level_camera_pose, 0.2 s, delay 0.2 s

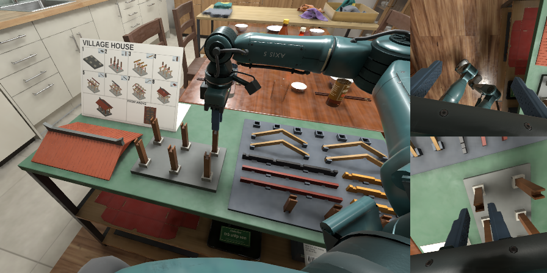R 34 348 434, 0 100 1, -26 1 -97, 29. L -448 219 124, -1 100 0, 48 0 88, 110. Base. Head -26 43. Camera 498, 0 68 73, 100 0 0
R508587359500600501474501403029 L388555281499600500548500588110 B500500500 E500500

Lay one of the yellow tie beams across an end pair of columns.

B527541409
